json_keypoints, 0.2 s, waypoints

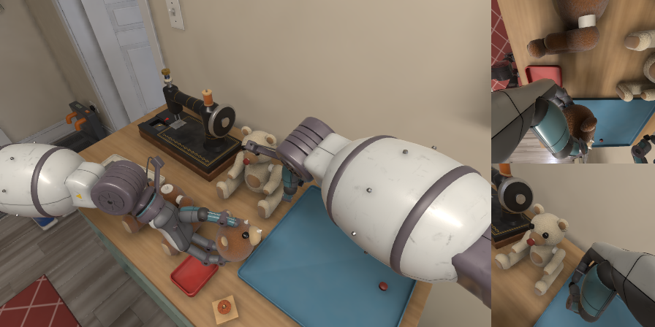R 792 137 135, -13 10 -99, 96 26 -10, 0, tips 24 44 133, 27 71 136, 9 55 80. L 608 178 120, 54 -82 -19, 22 -7 97, 77, tips 24 -11 153, 31 -109 154, 5 -108 155. Base. Camera 385 -106 678, 53 50 -69, 65 -76 -6
{"right": {"points": [808.1, 124.6, 253.2, 782.7, 134.2, 135.9, 801.9, 139.4, 133.9], "thumb": [24.1, 44.0, 133.1], "index": [27.0, 70.6, 135.5], "middle": [8.6, 55.2, 79.9]}, "left": {"points": [543.4, 276.8, 142.6, 618.6, 174.5, 167.4, 596.8, 181.5, 73.2], "thumb": [24.2, -11.3, 153.5], "index": [30.7, -109.0, 154.3], "middle": [5.3, -108.1, 154.7]}, "base": [0.0, 0.0, 0.000]}

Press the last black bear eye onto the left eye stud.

{"right": {"points": [808.4, 118.0, 275.0, 769.8, 133.2, 162.0, 787.7, 142.2, 158.9], "thumb": [24.6, 49.6, 130.9], "index": [27.5, 65.6, 133.1], "middle": [8.6, 55.9, 78.7]}, "left": {"points": [543.5, 277.0, 142.6, 617.1, 175.2, 160.2, 598.7, 181.2, 80.5], "thumb": [27.2, -64.3, 140.5], "index": [29.5, -73.5, 149.3], "middle": [6.2, -89.2, 151.6]}}
